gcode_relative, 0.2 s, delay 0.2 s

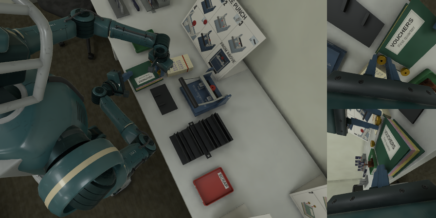R 422 130 856, 91 18 -37, -25 -49 -84, 0. L 536 38 864, 1 0 -100, -7 100 0, 24. Base. Camera 132 -342 1745, 30 24 -93, 72 -69 5

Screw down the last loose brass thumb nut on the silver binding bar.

T1 G91 G1 X0.0 Y0.0 Z0.0 A0.0 B0.0 C0.0 S0.2
T2 G91 G1 X0.0 Y0.1 Z0.0 A-0.2 B0.1 C-23.6 S18.3
